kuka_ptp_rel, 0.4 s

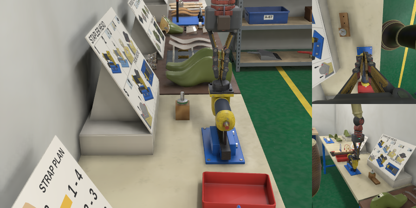R joints -7 39 -1 127 1 14 -86, 496 58 984, 1 1 -100, -100 -2 -1, 3. Torso joints 398. Base. Camera 583 1171 1355, 8 -92 -39, -100 -7 -3

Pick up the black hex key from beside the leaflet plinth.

PTP_REL {A1 0.33, A2 -0.03, A3 0.02, A4 -0.06, A5 0.14, A6 0.16, A7 -0.52}
GRIP(18.3)
